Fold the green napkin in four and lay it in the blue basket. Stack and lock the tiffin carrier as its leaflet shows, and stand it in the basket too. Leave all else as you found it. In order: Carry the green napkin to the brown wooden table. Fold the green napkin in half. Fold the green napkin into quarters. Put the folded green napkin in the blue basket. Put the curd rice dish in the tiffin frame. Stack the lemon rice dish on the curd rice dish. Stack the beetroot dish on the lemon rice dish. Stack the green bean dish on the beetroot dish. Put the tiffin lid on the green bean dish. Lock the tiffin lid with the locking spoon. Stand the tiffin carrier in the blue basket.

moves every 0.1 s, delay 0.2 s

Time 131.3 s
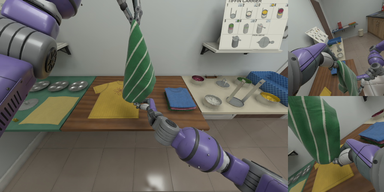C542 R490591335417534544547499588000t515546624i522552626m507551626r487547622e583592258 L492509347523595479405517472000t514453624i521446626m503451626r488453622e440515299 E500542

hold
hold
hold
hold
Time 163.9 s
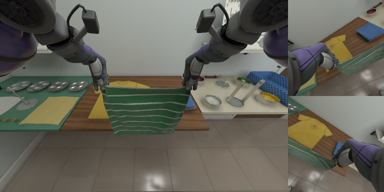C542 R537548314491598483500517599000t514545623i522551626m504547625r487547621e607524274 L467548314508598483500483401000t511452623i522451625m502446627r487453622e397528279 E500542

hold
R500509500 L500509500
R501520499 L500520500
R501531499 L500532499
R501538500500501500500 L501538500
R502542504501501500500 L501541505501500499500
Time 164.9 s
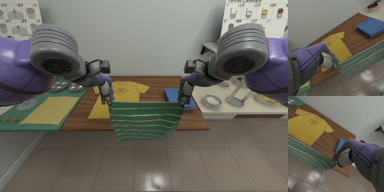C542 R537570317491598485500515599000t514545623i522551626m504547625r487547621e610536271 L468571317509598485500485401000t511452623i522451625m502446627r487453622e394541276 E500542

R500513540508500500500 L499513540508500500500
R500513540508501500500 L499513540508499500500e507506506
R500514539508500500500 L500514539508499500500e507506506
R501517539509500500500 L500517539509500500500e508509506
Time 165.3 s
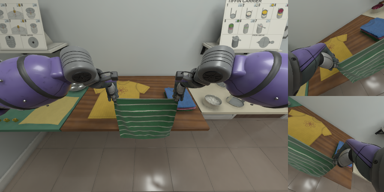C542 R537578333492599495500505600000t514545623i522551626m504547625r487547621e607539274 L468578333509599494500494400000t511452623i522451625m502446627r487453622e397544278 E500542

R500519537509500500500 L500519537509500500500
R500522536509501500500 L500522536509500500500
R500523535509500500500 L500522535509500500500
R500525535509500500500 L499525535509500500500
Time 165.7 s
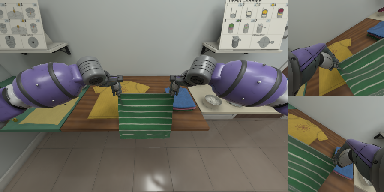C542 R537585350492599506500494600000t514544623i522550626m504547625r487547621e602544278 L468586350509599506500506400000t510452623i522451625m502446627r487453622e401549281 E500542

R500525534509500501500e488513506 L500524534509500500500
R500525534509500501500e486514507 L500525534509499500500
R501525534510500500500e485516507 L500525534510499499500
R500527533510501500500e483519507 L499527534510500499500
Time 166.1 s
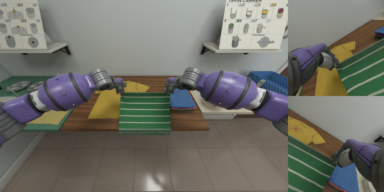C542 R538596365491598518500482598000t514544623i522550626m504547625r487547621e597551281 L468596365508598518500518402000t510452623i522451625m502447627r487453622e407556283 E500542

R500524533509501500500e481518507 L499525532509500500500
R500520527508500500500e483515506 L500520526508500500500
R501515520506500500500 L500515520506500500500
R501507511 L499507511
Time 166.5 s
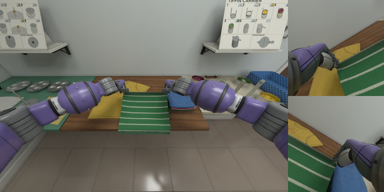C542 R538607379492595529500470596000t514545623i522550626m504547625r487547621e590558284 L468607379509595530500530405000t510452623i522451625m502447627r487453622e414562285 E500542

R500502504 L500502504
L500499501
hold
hold
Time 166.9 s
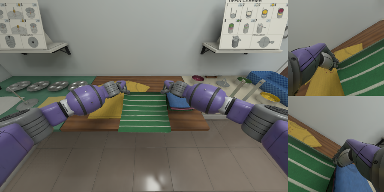C542 R538610383492594533500467594000t514545623i522550626m504547625r487547621e587559285 L468610383509594533500533406000t510452623i522451625m502447627r487453622e416563286 E500542

hold
hold
L500499501
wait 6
R500498490503500500500 L499499490503500500500
R500496479506500501500 L499497478506500500500
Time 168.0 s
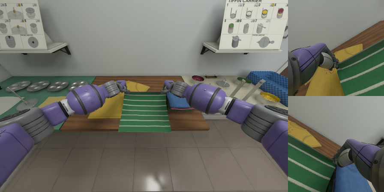C542 R538610383492594533500467594000t514545623i522550626m504547625r487547621e587559285 L468610383509594533500534406000t510452623i522451625m502447627r487453622e416563286 E500542

R500494466509500501500 L499494465509500500500e476509478
R499493459510500500500 L500492459510499500500e475509474
R499494456511500500500 L500494455511499500500e476513470
R499497455512500500500 L500498455512500500500e479515469
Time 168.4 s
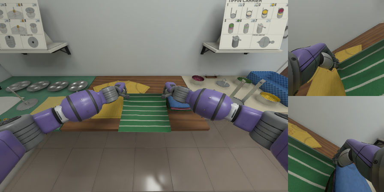C542 R538608373491590542500458591000t514545623i522550626m504547625r487547621e596564276 L468608373509590543500543410000t510453623i522451625m502447627r487453622e407567277 E500542

R499503453513500500500 L500503454512500500500e482515468
R499506455513500501500 L500506455513500500500e486516468
R500512455513500501500 L500511454513500500500e489517467
R500516456513500500500 L501516455513500500500e493518468
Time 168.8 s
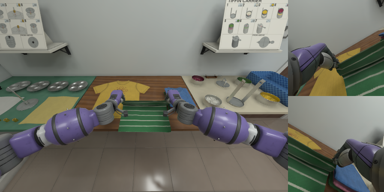C542 R537607354492581558500442582000t514545623i522550626m504547625r487547621e604570262 L467607354509581558501558418000t510453623i522451625m502447626r487453622e399573264 E500542

R500519458514500500500 L501520459513500500500e497517470
R499523460514500500500 L500524460514500500500e500518471
R499528463513500500500 L500527463514500501500e504518474
R499531465513500500500 L501531464513500501500e508519477
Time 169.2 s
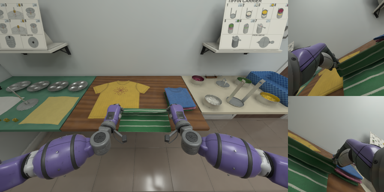C542 R537613336491568573501427568000t514545623i522550626m504547625r487547621e606577250 L467613336509568572501573431000t510453623i522451625m502447626r487453622e397581251 E500542

R500527472511500500500 L501527472511500500500e509516484
R500521479508500500500 L501520480509500500500
R499511489505500500500 L500511490
L500504497
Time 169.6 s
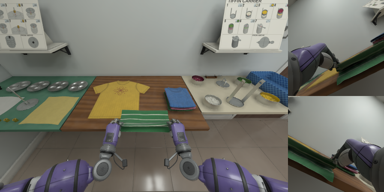C542 R537623323491555583501416555000t514545623i522550626m504547625r487547621e603584243 L468624323509554583501584445000t510453623i522451625m502447626r487453622e400587243 E500542

hold
hold
hold
hold
Rt506535479i497476488m501489494r500501500 L500500500t510464479i497522488m503514492r500498500
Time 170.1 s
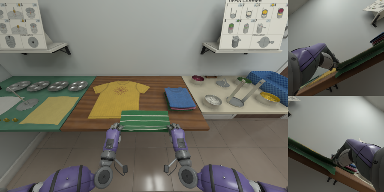C542 R537625321491552585501415553000t514545623i522550626m504547625r487547621e602585242 L468625321508552585500585447000t510453623i522451625m502447626r487453622e401588243 E500542

Rt503517491i498490495m501500497r500507501 Lt507483491i498508496m502505496r500493500
Rt501496499i499505499m500513502r500511500 Lt505507500i499491501m501495499r500488500
Rt501487501i500512501m499511501r500515501 Lt505516501i500487500m500494498
Rt501485502i500512500m499512501r500509500 Lt507519502i500485500m500495498r500491500
R500501500t501487502i500508499m500508499r500505500 Lt505516501i500489499r500494500
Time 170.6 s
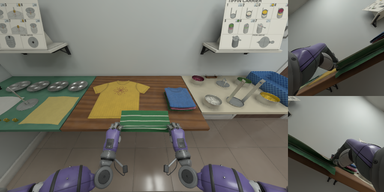C542 R537625321491552585501415553000t514541623i521556626m504556626r487557622e602585242 L468625321508552585500585447000t512457623i521445625m504441626r487443622e401588243 E500542

Rt500496500i500502499m500504499 Lt501505500i500497500m500499500
Ri500499500m500501500 Lt499499500i500501500
Rt500502500 Li500503501
hold
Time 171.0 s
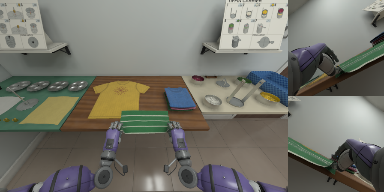C542 R537625321491552585501415553017t515531624i521563625m504563625r487562622e602585242 L468625321508552585500585447018t516470624i521436625m504438625r487437622e401588243 E500542

R505500499t500499500i500501500m500501500r500502500 L495500499t500501500i500499500m500499500r500499500
R514500496t500499500 L487500496
R522498493t500496500i500504500m500504500r500504500 L479499493t500504500i500496500m500496500r500496500
R526496492499500499500e518481494 L474498492499500500500
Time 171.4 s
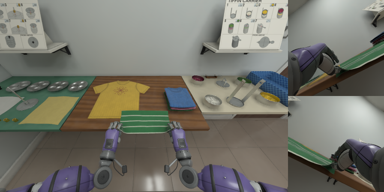C542 R540625320491552585501415553017t515531624i521563625m504563625r487564622e604584241 L465625320508553585500585447017t515470624i521437625m504437625r487437622e399586242 E500542

R522490494494501498500 L476494495495499500500
R512479499488503498500r500501500 L484487501488499501500i500499500
R502472502484503497500 L492481505484498502500
R498469504482501496500 L495478507482498503500
